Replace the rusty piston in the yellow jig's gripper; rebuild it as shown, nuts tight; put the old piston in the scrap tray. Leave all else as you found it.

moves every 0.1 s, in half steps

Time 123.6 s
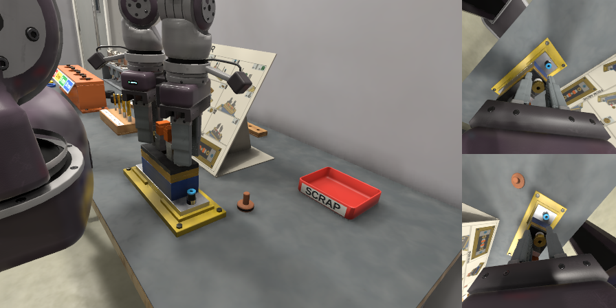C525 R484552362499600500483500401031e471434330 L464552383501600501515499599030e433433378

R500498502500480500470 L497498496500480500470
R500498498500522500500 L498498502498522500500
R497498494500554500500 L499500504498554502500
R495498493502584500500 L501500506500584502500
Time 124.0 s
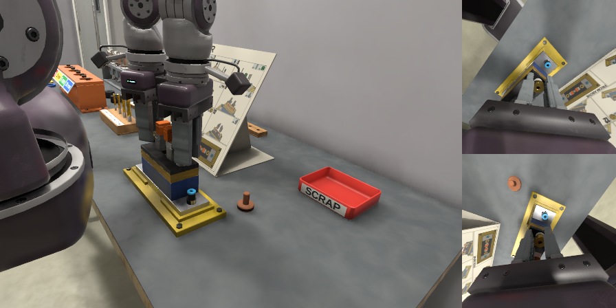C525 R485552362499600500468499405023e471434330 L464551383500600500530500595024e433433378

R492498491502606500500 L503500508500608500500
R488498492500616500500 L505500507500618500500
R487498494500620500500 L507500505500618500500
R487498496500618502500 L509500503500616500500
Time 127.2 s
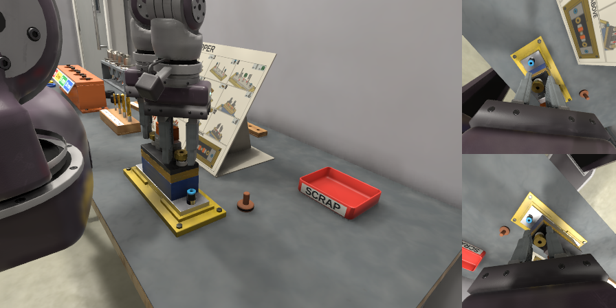C525 R482552360500600501400500505030e470433329 L467552385501600500600499497030e434434379

R506498501500418500500 L491498495500418500500
R508498501500394498500 L491498495500396500500
R507498503500386498500 L491498495502386500500
R507500505500384500500 L491498493502384500500
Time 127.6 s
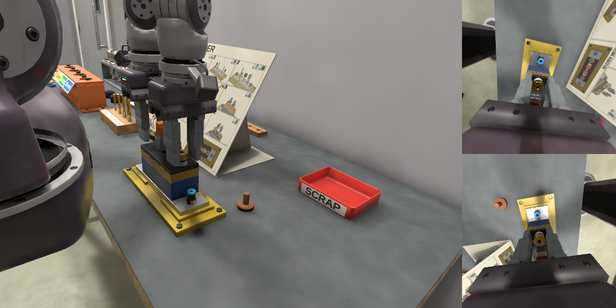C525 R483552361499600500430500429030e471434329 L465552384501600501569499572030e433433379

R505500507500384500500 L492498491500384500500
R503500508500392498500 L494500489500390500500
R501498506500432498500 L497500492500432500500
R500498502500480500470 L497498496498480500470
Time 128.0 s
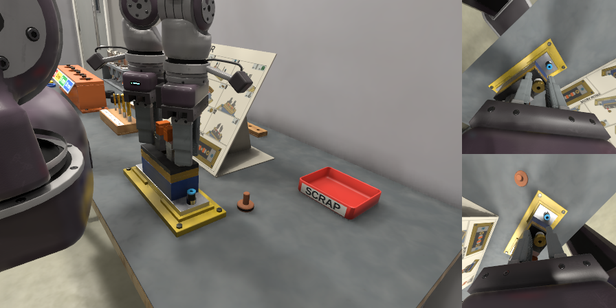C525 R484552362499600500485500401027e471434331 L464552383500600501513499599030e433433378

R497498496500522500500 L498498502498522500500
R497500494500552500500 L501500504500552500500
R495500493502574500500 L501500504500576500500
R495500493502588500500 L503500506500588500500
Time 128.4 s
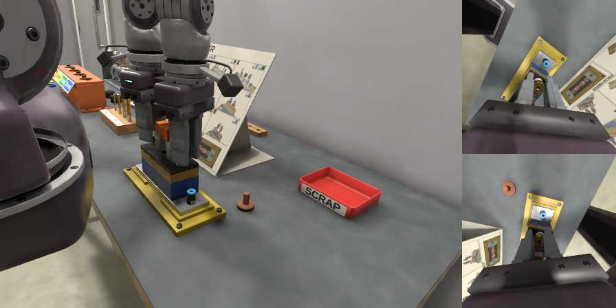C525 R484552361499600500446500416022e471434330 L464552384500600500553500585024e433433378

R493498493500588500500 L503500506500588500500
R493498495500580500500 L505500503500582500500
R493498495500566500500 L504500501500566500500
R493498497500552500500 L502500502500550500500
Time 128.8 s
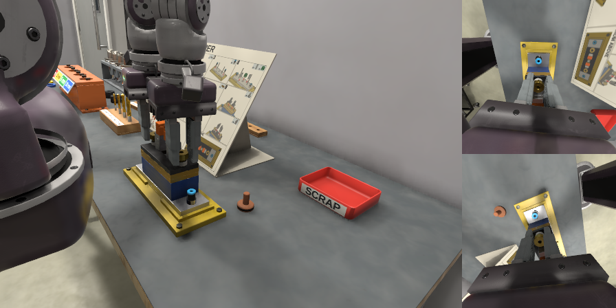C525 R483552360499600500409500458022e470434329 L465552385500600500589500545024e434433379

R496498499500536500500 L502500500500536500500
R496498499502522500500 L500500500500526500500
R498498498502512500500 L500500500
R498498498500506500500 L500498500500506500500
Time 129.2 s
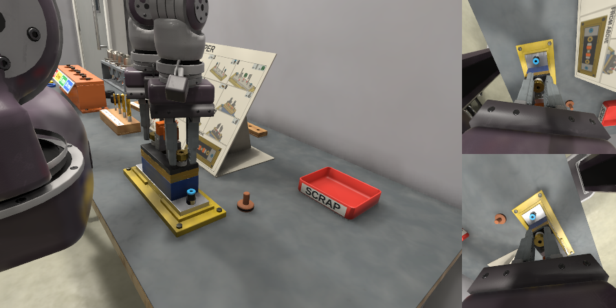C525 R482552360500600501404500471022e470434329 L466552385500600500595500531024e434433379

hold
R498498500500502500500 L500498500500504500500
hold
R498498498500502500500
hold
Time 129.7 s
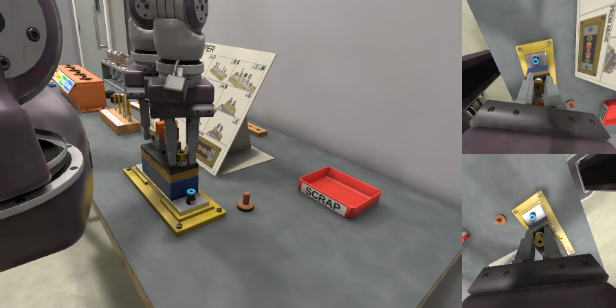C525 R482552360500600501404500472022e470434329 L466552385500600500596500530024e434433379

hold
hold
R498498498500520500500 L500500500500520500500
R496498499500538500500 L502500500500538500500
R496498499500542500500 L502500500500542500500
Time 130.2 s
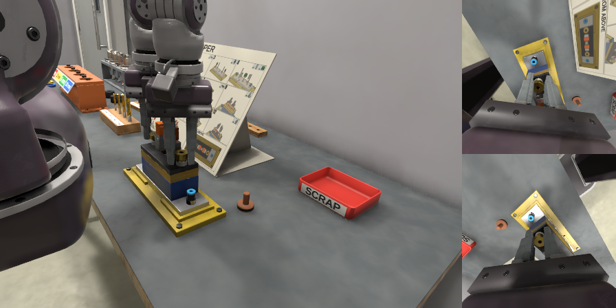C525 R482552360500600501401500490022e470434329 L466552385500600500599500512023e434433379

R496498499500538500500 L502500500500538500500
R496498501500528500500 L502500500500526500500
R496498501502520500500 L502500498500518500500
R498498500502514500500 L500500498500512498500
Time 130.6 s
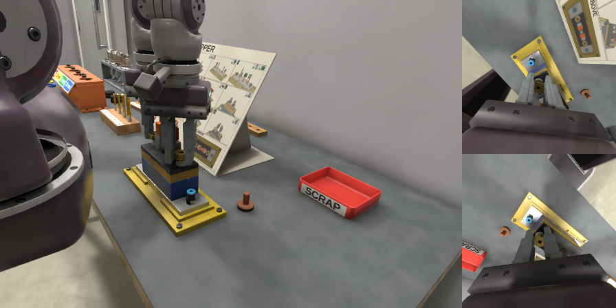C525 R482552360500600501400500508022e470434329 L467552385500600500600500494022e435434379

R498498500500510500500 L500500498500508498500
hold
hold
hold
R498498500500502500512 L500500498500502500512
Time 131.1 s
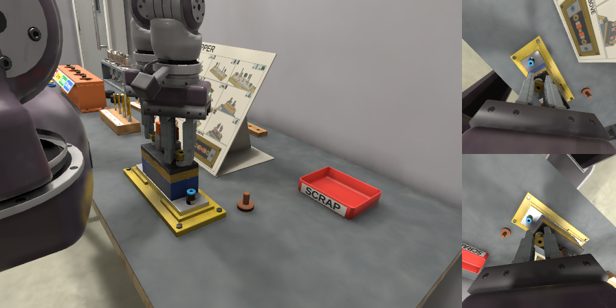C525 R482552360500600501401500511022e469434329 L467552385500600500600500492022e434434379

hold
hold
R500500498
R500490498 L496490501500496500500
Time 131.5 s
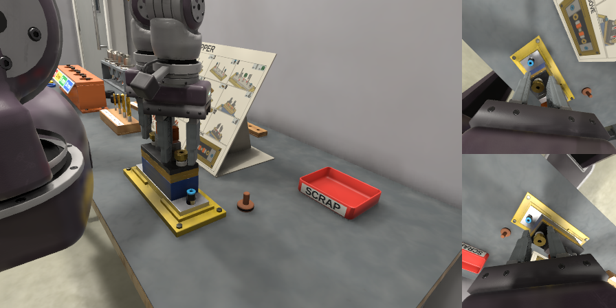C525 R481552360500600501401500511034e469434329 L467552385500600500600500491034e435434379

R499472496 L494476503500488500500
R504464489 L487460508500476500500
R513468480500498500500 L476446516502462500500
R523486470500490500500 L460442529502452500500
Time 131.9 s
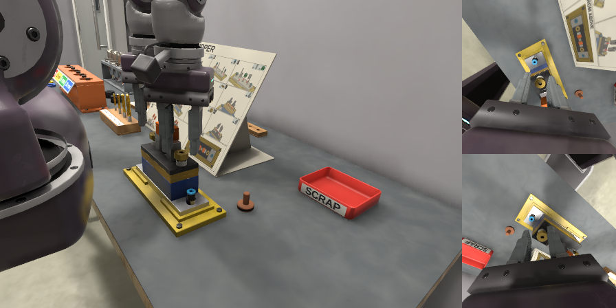C525 R483546358500600501401500511034e468430323 L464544387501600500600499509034e427429379

R536510459500478500500 L446444540500444500500
R547526466500464498500 L442450542500444500500e435472499
R556534484498454498500e542522521 L452460537500448502500e451476496
R565540511498448498503 L462470529500456502500
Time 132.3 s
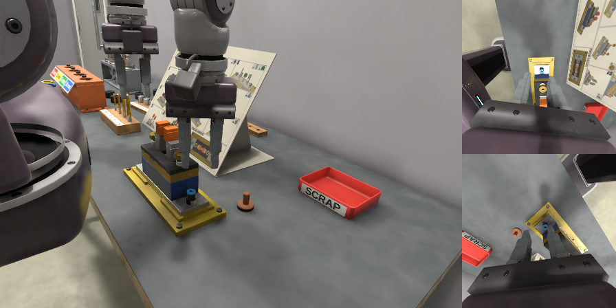C525 R493550352499600501401499486034e475432324 L453533395502600500588499547034e412423378

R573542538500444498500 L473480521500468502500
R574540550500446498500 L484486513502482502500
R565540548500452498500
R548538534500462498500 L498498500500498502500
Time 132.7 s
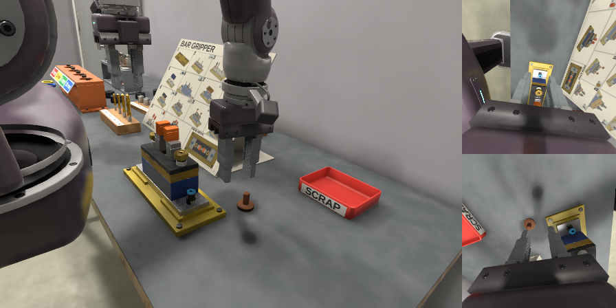C525 R508559361498600500414498449037e487442334 L449530398501600500579499561034e407422377

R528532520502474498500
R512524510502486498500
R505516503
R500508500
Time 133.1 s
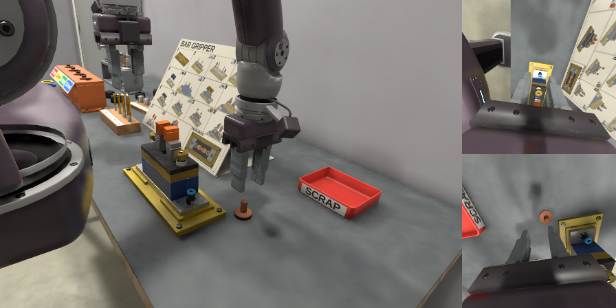C525 R512565364499600500421499439037e491447338 L449530398501600500579499561034e408422377

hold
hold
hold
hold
